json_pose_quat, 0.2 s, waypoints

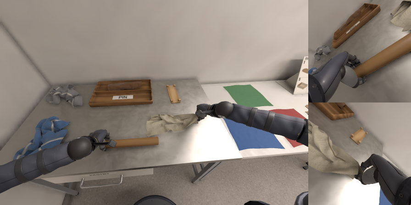R 532 -315 904, 0 0 -100, 100 7 0, 0, tips 17 38 125, 21 52 126, 8 48 126, -13 47 122, -28 49 109. L 429 211 885, 0 -1 -100, -100 0 0, 35, tips 15 -21 125, 21 -71 125, 4 -71 126, -13 -71 122, -27 -65 109. Base. Head -6 46. Camera 131 -8 1481, 69 -7 -72, -10 -100 0
{"right": {"position": [0.532, -0.315, 0.904], "rotation": [0.001, 0.681, 0.732, 0.002], "gripper": 0.000, "thumb": [0.017, 0.038, 0.125], "index": [0.021, 0.052, 0.126], "middle": [0.008, 0.048, 0.126], "ring": [-0.013, 0.047, 0.122], "little": [-0.028, 0.049, 0.109]}, "left": {"position": [0.429, 0.211, 0.885], "rotation": [0.004, 0.707, -0.707, 0.001], "gripper": 0.035, "thumb": [0.015, -0.021, 0.125], "index": [0.021, -0.071, 0.125], "middle": [0.004, -0.071, 0.126], "ring": [-0.013, -0.071, 0.122], "little": [-0.027, -0.065, 0.109]}, "base": [0.000, 0.000, 0.000], "head": [-0.099, 0.801]}

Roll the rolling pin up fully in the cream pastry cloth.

{"right": {"gripper": 0.001, "thumb": [0.019, 0.069, 0.110], "index": [0.019, 0.033, 0.118], "middle": [0.005, 0.039, 0.121]}, "left": {"position": [0.431, 0.211, 0.883], "rotation": [0.001, 0.707, -0.707, -0.002], "gripper": 0.021, "thumb": [0.017, -0.053, 0.114], "index": [0.020, -0.053, 0.120], "middle": [0.005, -0.060, 0.122], "ring": [-0.012, -0.066, 0.121]}, "head": [-0.100, 0.803]}
